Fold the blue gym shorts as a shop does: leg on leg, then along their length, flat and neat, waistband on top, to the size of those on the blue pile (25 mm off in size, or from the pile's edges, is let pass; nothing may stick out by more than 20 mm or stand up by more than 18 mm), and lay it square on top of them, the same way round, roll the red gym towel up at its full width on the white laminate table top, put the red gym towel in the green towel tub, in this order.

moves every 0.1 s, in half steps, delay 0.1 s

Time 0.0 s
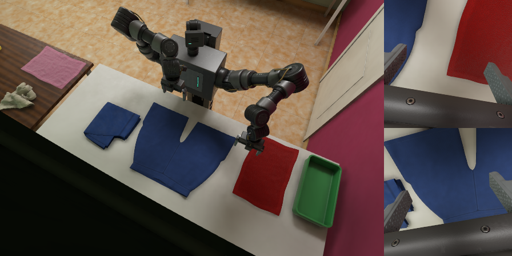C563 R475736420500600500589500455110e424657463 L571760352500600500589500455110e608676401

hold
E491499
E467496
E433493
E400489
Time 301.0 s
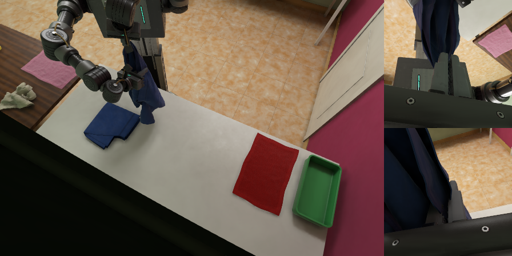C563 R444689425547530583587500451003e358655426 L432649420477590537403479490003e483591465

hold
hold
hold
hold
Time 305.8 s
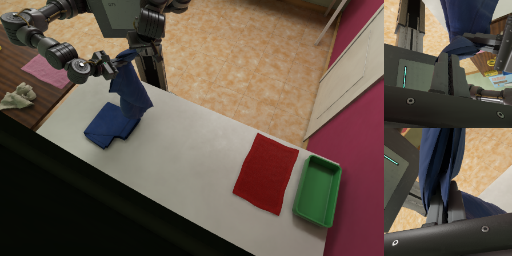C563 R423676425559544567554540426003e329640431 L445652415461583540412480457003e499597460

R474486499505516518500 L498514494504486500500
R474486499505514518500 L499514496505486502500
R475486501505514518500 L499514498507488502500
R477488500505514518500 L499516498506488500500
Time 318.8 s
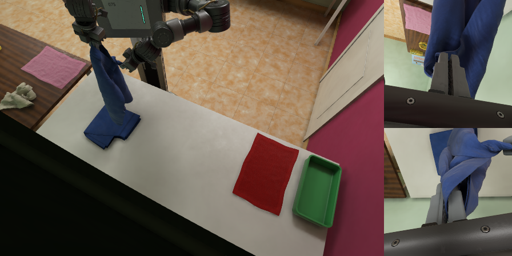C563 R394667430484598506592517464004e361582479 L416687427429567523470500405003e523635443

hold
hold
hold
hold
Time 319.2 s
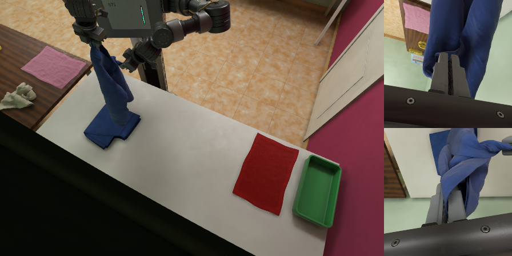C563 R394667429484598507592517464004e361582479 L417687426429567523470501405003e523635443

hold
hold
hold
hold
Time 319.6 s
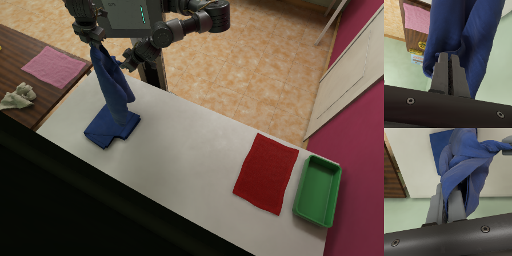C563 R394667429484598507592517464004e361582479 L416687426429567523470501405003e523635443

hold
hold
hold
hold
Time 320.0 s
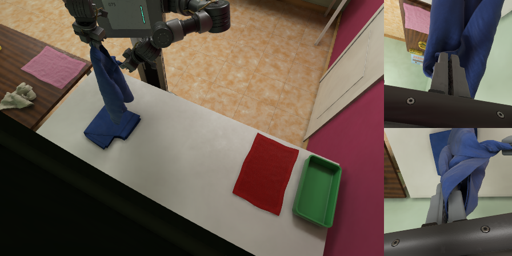C563 R394667429484598507592517464004e361582479 L416687427429567523470501405003e523635443

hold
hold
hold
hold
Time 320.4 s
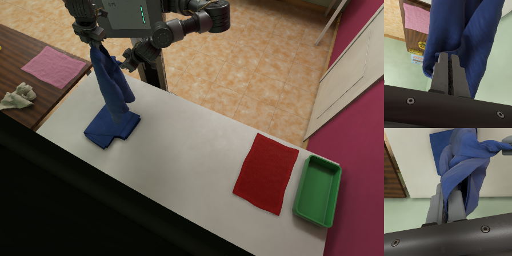C563 R394667429484598507592517464004e361582479 L416687426429567523470501405003e523635443

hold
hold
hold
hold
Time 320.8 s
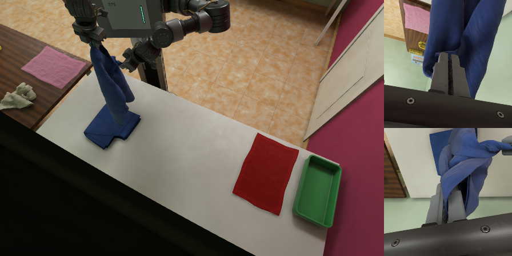C563 R394667429484598507592517464004e361582479 L416687426429567523470501405003e523635443

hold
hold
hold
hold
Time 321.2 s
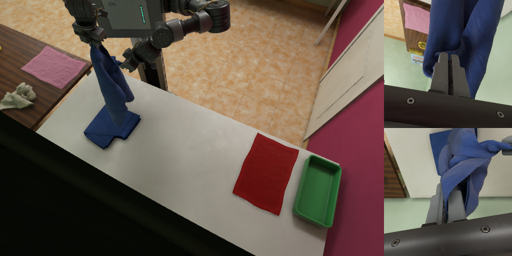C563 R394667429484598507592517464004e361582479 L416687426429567523470501405003e523635443

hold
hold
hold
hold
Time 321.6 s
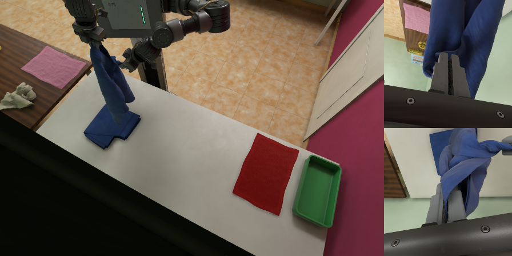C563 R394667429484598507592517464004e361582479 L416687426429567523470501405003e523635443

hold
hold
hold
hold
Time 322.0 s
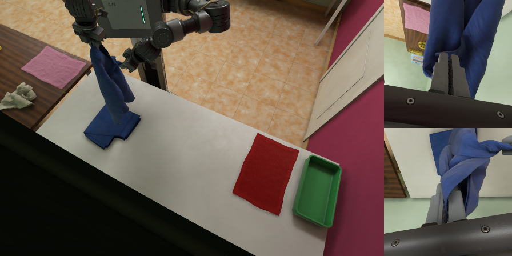C563 R394667429484598507592517464004e361582479 L416687426429567523470501405003e523635443

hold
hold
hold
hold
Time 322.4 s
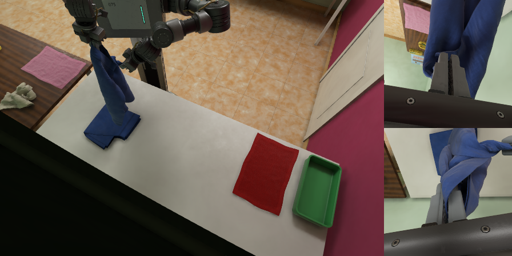C563 R394667429484598507592517464004e361582479 L416687426429567523470501405003e523635443

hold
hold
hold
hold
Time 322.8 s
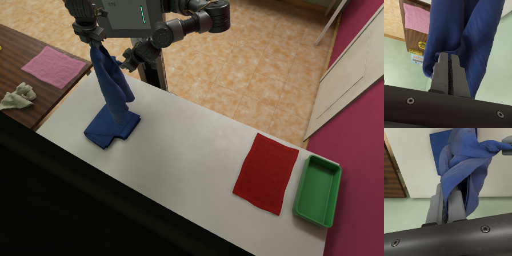C563 R394667429484598507592517464004e361582479 L416687426429567523470501405003e523635443

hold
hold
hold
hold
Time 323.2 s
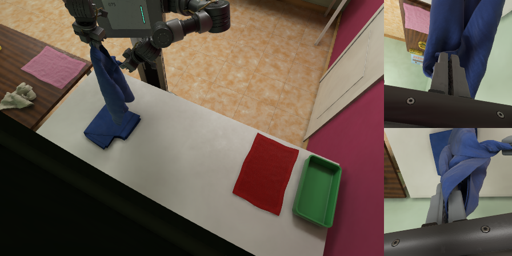C563 R394667429484598507592517464004e361582479 L416687426429567523470501405003e523635443

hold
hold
L500502500499500498540
L500502500499500498540
L500500500500500500538
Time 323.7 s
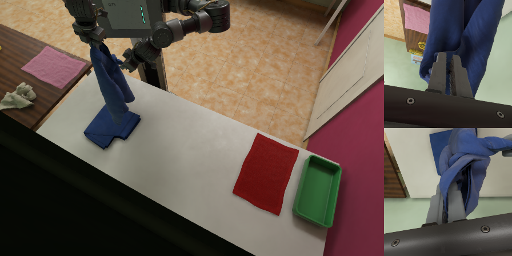C563 R394667429484598507592517464003e361582479 L416687426430568522470501405022e523635443

hold
hold
hold
L506498500501500502500
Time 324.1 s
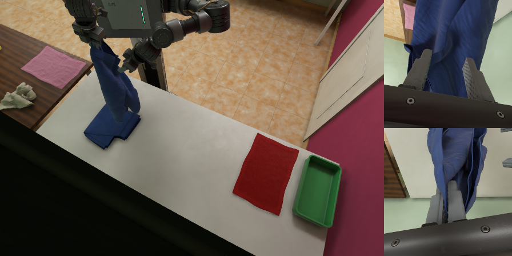C563 R394667429484599507592517464003e361582479 L416687426429567523470501405046e523635443

L520496496500500506500
L532494494502502510503
L538494492504502509500
L535496491504502509503
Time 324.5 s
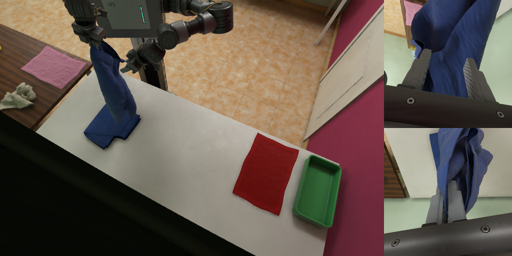C563 R394667429484599507592517464003e361582479 L421686425427564524469500405049e527637445

L527498492504502511500
L521500492504500511500
L514502492504502511500
L513506490503502514503
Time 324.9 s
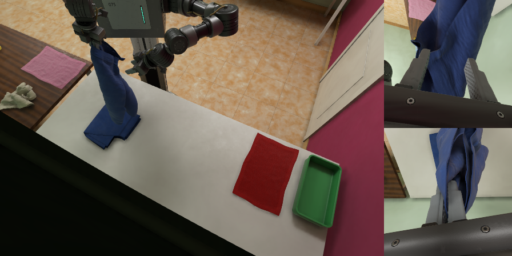C563 R394667429484599507592517464003e361582479 L426686423422557526469501405050e533642447

L512508491503502514500
L512514491505502513500
L512518491505502513500
L510522492505502513503
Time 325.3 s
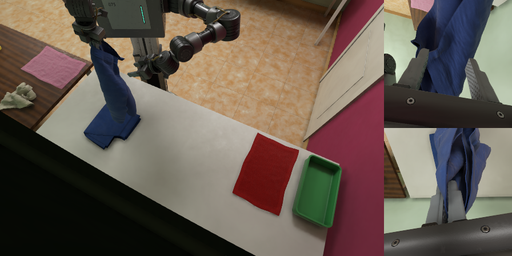C563 R394667429484599507592517464003e361582479 L429689421417548529467500406053e537650447

L508524493505502513500
L508528493505502513500
L507532491505502513500e506532498
L505534492503502514500
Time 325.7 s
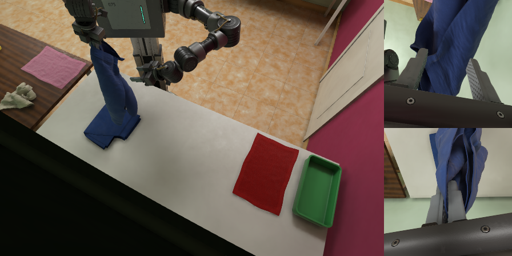C563 R394667429484599507592517464003e361582479 L431694419414539532465501406056e538657447

L504538494503502514500
L503542492505500513504
L503544492505500513500
L502536493504502511500
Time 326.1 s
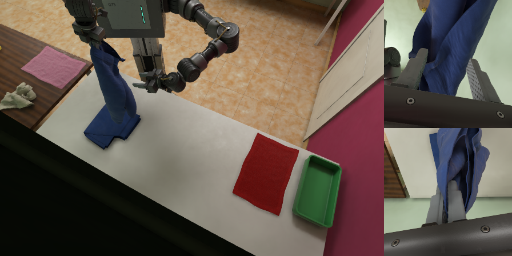C563 R394667429484599507592517464003e361582479 L432703418411529534465500406060e538666446

L499520498
hold
hold
hold
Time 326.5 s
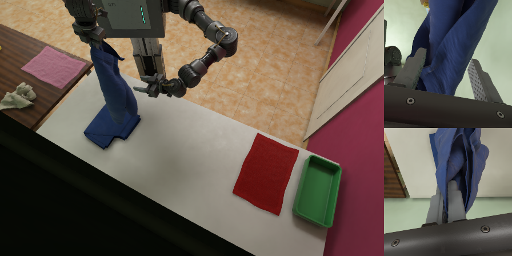C563 R394667429484598507592517464003e361582479 L432705417410527535464500407060e538669446

hold
hold
hold
hold
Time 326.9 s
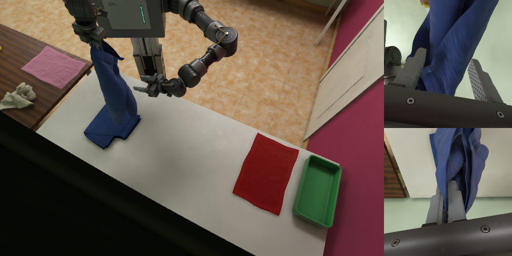C563 R394667429484598507592517464003e361582479 L432705417410527535464500407060e538669446

hold
hold
hold
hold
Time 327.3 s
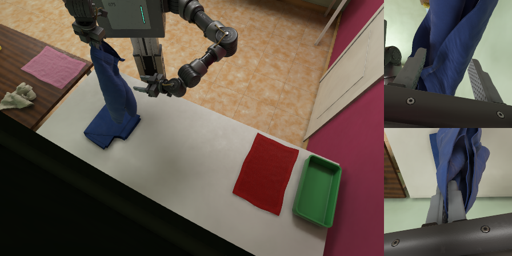C563 R394667429484599507592517464003e361582479 L432705417410527535464500407060e538669446

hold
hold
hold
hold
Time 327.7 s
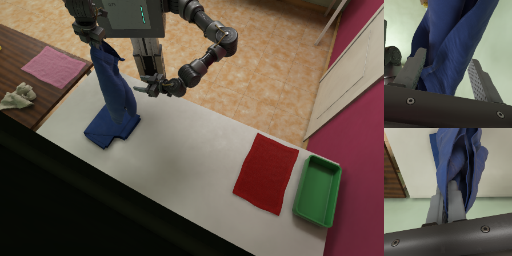C563 R394667429484598507592517464003e361582479 L432705417410527535464500407060e538669446

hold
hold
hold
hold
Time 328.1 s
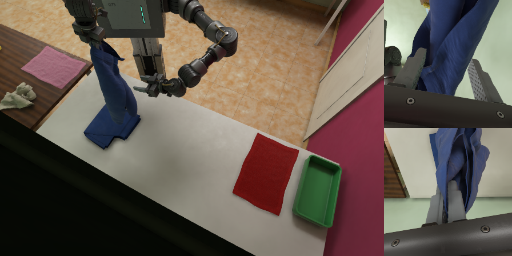C563 R394667429484599507592517464003e361582479 L432705417410527535464500407060e538669446

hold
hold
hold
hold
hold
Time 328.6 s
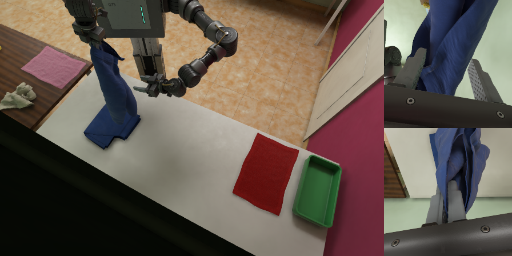C563 R394667429484599507592517464003e361582479 L432705417410527535464500407060e538669446

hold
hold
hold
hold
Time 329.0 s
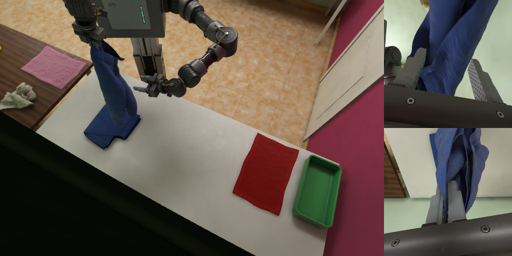C563 R394667429484599507592517464003e361582479 L432705417410527535464500407060e538669446

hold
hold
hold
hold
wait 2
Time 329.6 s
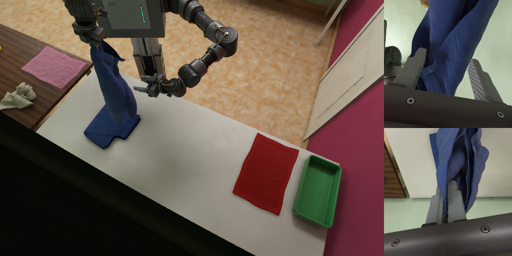C563 R394667429484599507592517464003e361582479 L432705417410527535464500407060e538669446

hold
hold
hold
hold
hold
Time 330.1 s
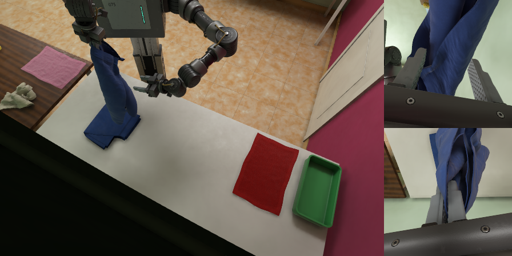C563 R394667429484599507592517464003e361582479 L432705417410527535464500407060e538669446

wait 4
R497498503501502502500 L496498500498502501500
R492500507503504503500e495502491 L489496498498504501503
R489500511507508502500e490504487 L481494496500506500500
R487500511510510503500e492506486 L478494493500508500505
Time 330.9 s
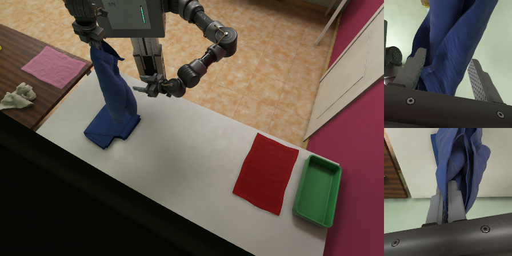C563 R393667430483598508591519463003e361582479 L431705417411527536463499407060e537668445

R485500510510512505500 L474492493499510498500
R484498513510512505500 L474490495499510498500
R482498515512514504500 L473490496499512498500
R483498517513514506500 L472490494499512498505
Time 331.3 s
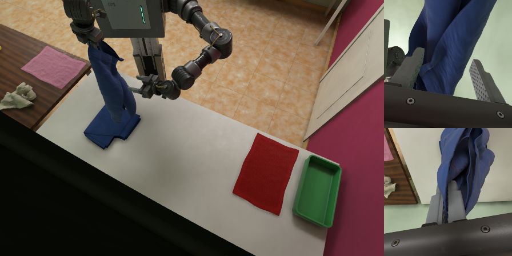C563 R390667432482597516587523457003e360583476 L426703416413528542457500410065e531667441

R481500518513516506500 L467488493499512498500
R481500518513516506500 L467488493500512500500
R479500517515516505500 L467490493498514501500
R481500516516516507500 L467490493497514499505
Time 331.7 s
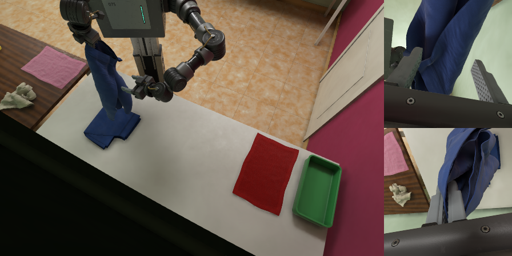C563 R387667436481594527581530451003e360584475 L420701414418528549449500414070e521665436

R481500518514516508500 L467488493499512498500
R483500517513514506500 L469488493499512498500
R483498517512514504500 L472490494499512498500
R484498515512514504500 L473490496499512498504
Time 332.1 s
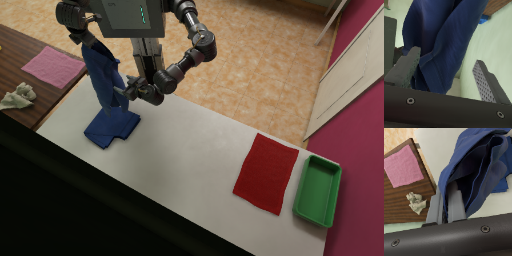C563 R383668439481590538574539446003e360585473 L413699413423529556441500419075e511662432

R484500513510512505500 L474492495499510498500
R487500511510510505500 L477492496498508501500
R489500511508510503500 L481494496500506500500
R493498509506508504500 L487496499500506500500
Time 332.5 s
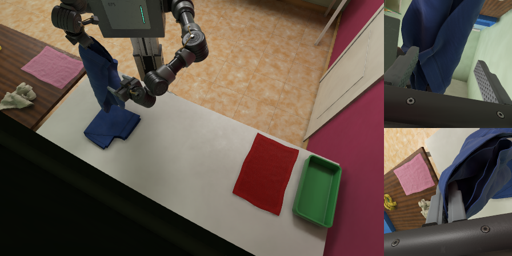C563 R379668442482586547568546442003e359586471 L407697411428530562435499424079e500660429

R496498506 L493498498
hold
hold
hold
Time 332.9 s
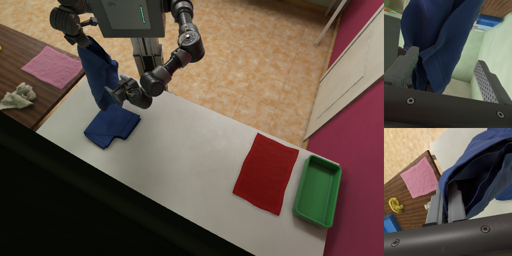C563 R378668443482585549566548441003e359586471 L406697411429530564433500426079e498660428

hold
hold
hold
hold
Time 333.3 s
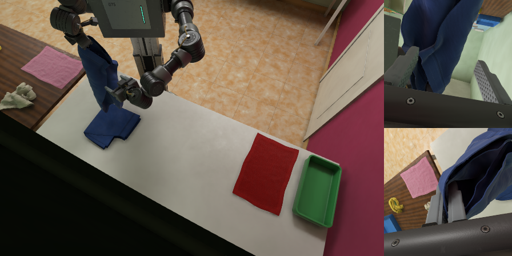C563 R378668443482585549566548441003e359586471 L406697411429530564433499426079e498660428

hold
hold
hold
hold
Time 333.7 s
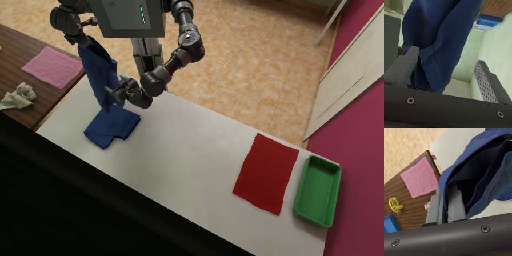C563 R378668443482585549566548441003e359586471 L406697411429530564433500426079e498660428

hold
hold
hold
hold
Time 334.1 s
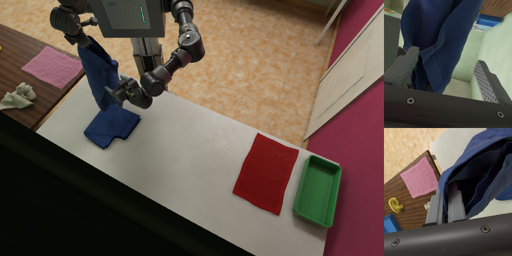C563 R378668443482585549566548441003e359586471 L406697411429530564433500426079e498660428

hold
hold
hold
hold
